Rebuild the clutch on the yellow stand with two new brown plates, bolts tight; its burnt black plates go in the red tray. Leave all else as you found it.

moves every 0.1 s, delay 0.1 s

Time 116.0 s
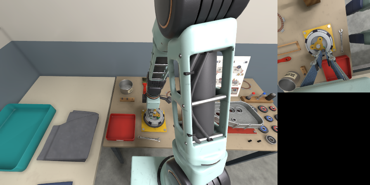C551 R513657343499600500486500401016e515509302

R501500502500533500500e492501500
R500500500500511500500
hold
hold
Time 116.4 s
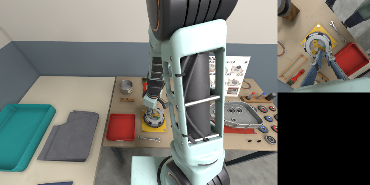C551 R513657344499600500447499415016e512509302

R500500500500494500492
R500500499500486500500
R499500498500470500500
R499500497500455500500
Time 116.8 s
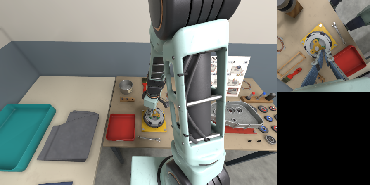C551 R513657344499600500461499408010e512509302

R500500496500447500497
R501500496500445500500
R502500497500444500500
R502500497500444500500
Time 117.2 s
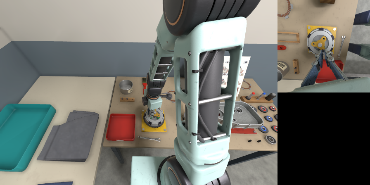C551 R513657342499600500538500408009e518508303

R503500498500445500500
R503500499500446500500
R503500500500449500500
R502500500500457500500
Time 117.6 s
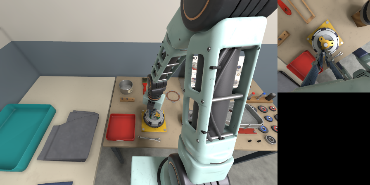C551 R515657341499600500594501466009e525508304

R501500501500474500500
hold
R499500501500499500500
hold
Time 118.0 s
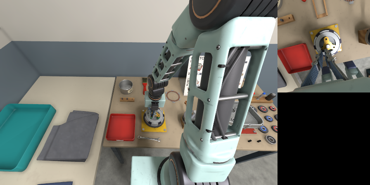C551 R515657341499600499600501498009e528508304

R499500501500504500507
R498500501500519500500
R497500501500537500500
R497500501500550500500
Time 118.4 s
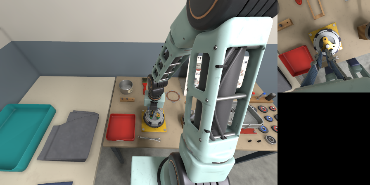C551 R515657341499600499596501470016e526508304

R497500502500556500500
R497500503500558500500
R498500503500558500500
R499500503500558500500
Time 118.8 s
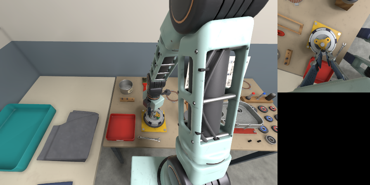C551 R514657342499600500549500413016e520508303

R499500503500558500500
R500500503500558500500
R501500503500554500500
R501500502500533500500
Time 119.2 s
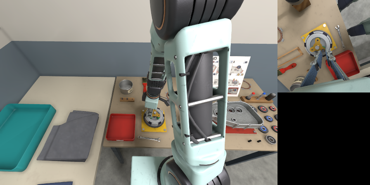C551 R513657344499600500465500406016e513509302

R500500501500512500500
hold
hold
R500500500500494500492
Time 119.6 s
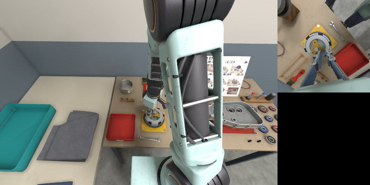C551 R514657344499600500447499415016e510510302

R500500499500485500500
R499500498500469500500
R499500497500455500497e517498502
R500500496500448500500
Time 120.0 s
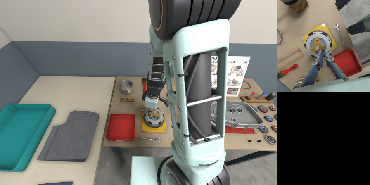C551 R513657343499600500488500401009e514509302

R500500496500445500500
R501500497500445500500
R502500497500444500500
R502500498500445500500
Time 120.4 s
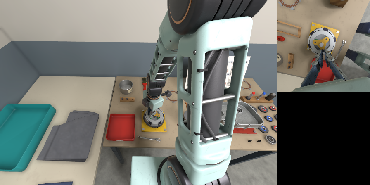C551 R514657342499600500557500418009e520508303

R503500498500446500500
R503500499500450500500
R502500500500457500500
R501500500500474500500
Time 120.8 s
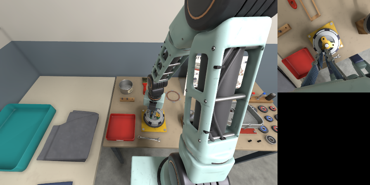C551 R515657341499600500599501489009e528508304

R500500501500491500500
hold
hold
R498500501500520500507
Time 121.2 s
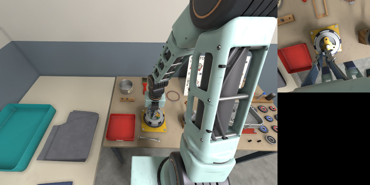C551 R515657341499600500600501498009e528508304

R497500501500539500500
R496500502500551500500
R497500502499556500500
R497500502499558500500
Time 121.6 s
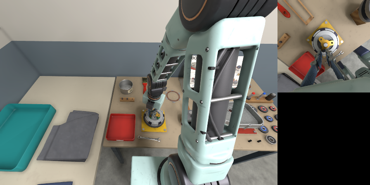C551 R514657342499600500582501443016e524508303

R498500503500559500500
R499500503500558500500
R500500503500559500500
R500500504500558500500
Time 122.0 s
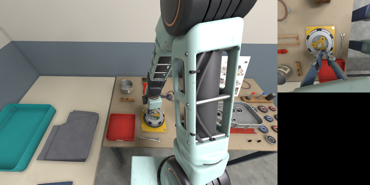C551 R513657343499600499496499400016e515509302

R500500503500553500500
R501500502500533500500
R501500501500512500500
hold
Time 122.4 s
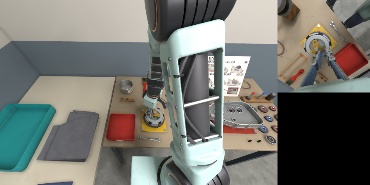C551 R514657344499600500448499415016e511509302

hold
R499500500500494500492
R499500499500486500500
R500500498500470500500
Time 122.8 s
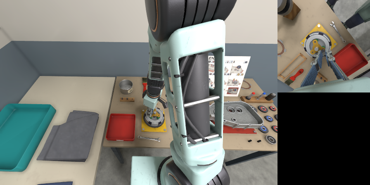C551 R513657344499600500456499410010e511509302

R500500496500454500497
R500500496500446500500
R501500496500445500497e519497502
R501500497500445500500
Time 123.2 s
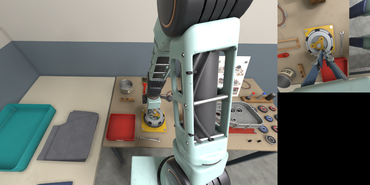C551 R513657343499600500519500402009e516509302

R502500497500445500500
R503500498500445500500
R503500499500445500500
R503500499500449500500
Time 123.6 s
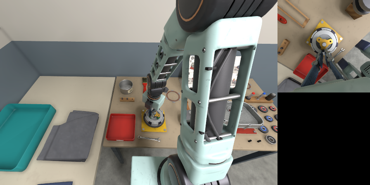C551 R514657341499600499590500457009e525508304

R502500500500457500500
R501500501500474500500
hold
hold
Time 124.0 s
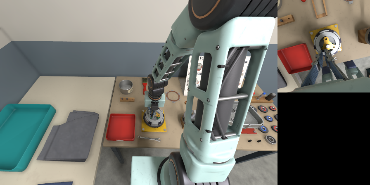C551 R515657341499600499600501498009e528508304

R498500501500519500507
R497500501500539500500
R496500502500551500500
R497500502500556500500
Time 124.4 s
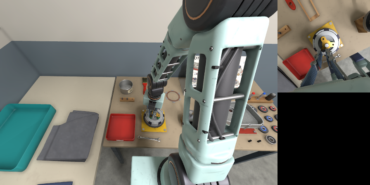C551 R514657341499600499592500461016e526508304

R498500502500557500500
R498500503500558500500
R498500503500559500500
R499500503500559500500
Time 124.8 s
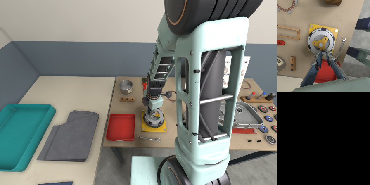C551 R513657343499600499519500402016e517508303

R500500504500558500500
R501500504500554500500
R501500502500533500500
hold
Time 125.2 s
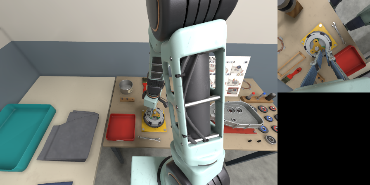C551 R513657344499600500451499413016e511509302

R500500500500501500500
hold
R500500500500499500492
R500500500500494500500
R500500499500486500500
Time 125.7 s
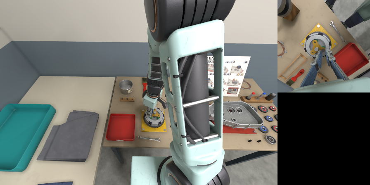C551 R514657344499600499449499414013e511509302

R499500498500470500500
R499500497500455500497e516497501
R500500496500448500500
R501500496500446500500
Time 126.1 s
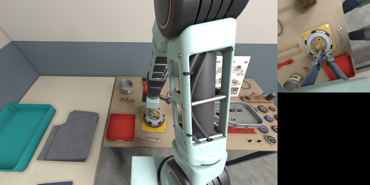C551 R513656343499600500509500400009e516508302

R501500497500445500500
R502500497500445500500
R502500498500445500500
R503500498500445500500
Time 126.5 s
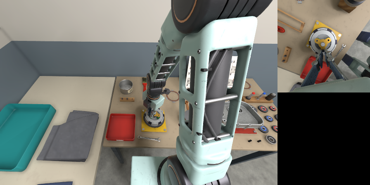C551 R514656341500600500580500440009e523508303

R503500499500450500500
R502500500500457500500
R501500500500474500500
hold
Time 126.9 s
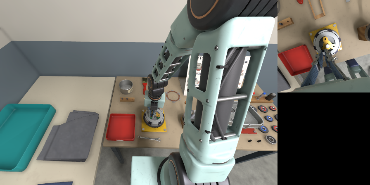C551 R515656341499600500600501494009e527508303

hold
hold
R498500501500519500507
R497500501500539500500
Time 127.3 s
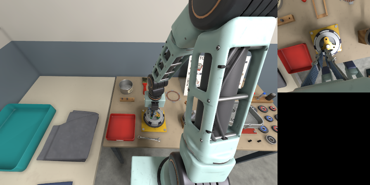C551 R515656341499600500600501495009e528508304

R497500501500551500500
R497500502500556500500
R497500503500558500500
R498500503499558500500
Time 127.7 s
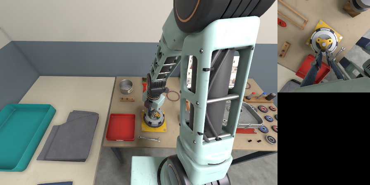C551 R514656342499600500567500426016e522508303

R499500503500558501500
R500500503500558500500
R500500503500558500500
R500500504500555500500e488502499
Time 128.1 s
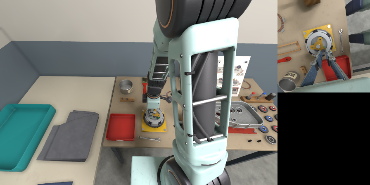C551 R513656343499600499486499401016e515509302

R501500502500534500500
R501500501500511500500
R500500500500501500500
hold
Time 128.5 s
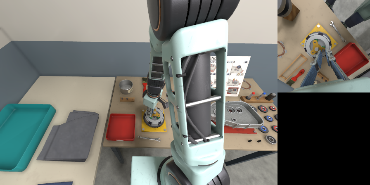C551 R514656344499600500447499415016e512509302

R500500500500499500492
R500500500500494500500
R499500499500486500500
R499500498500470500500
R499499497500455500497
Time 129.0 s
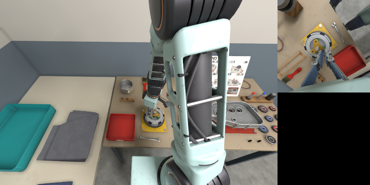C551 R513656344499600500461499408009e512509302

R500500496500447500500
R500500496500446500500
R501500497500446500500
R502500497500444500500
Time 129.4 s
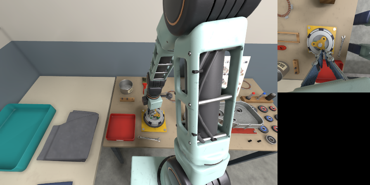C551 R513656342499600500538500407009e518508302

R502500498500444500500
R503500498500446500500
R503500499500450500500
R502500500500456500500
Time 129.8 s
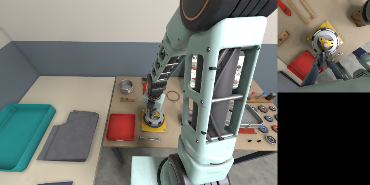C551 R515656341499600500597501474009e526508303

R501500500500474500500
hold
R499500500500499500500
hold
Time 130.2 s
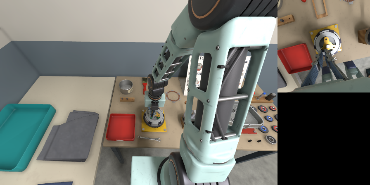C551 R515656341499600500600501497009e528508304

R499500501500503500507
R498500501500519500500
R497500500500537500500
R497500501500549500500
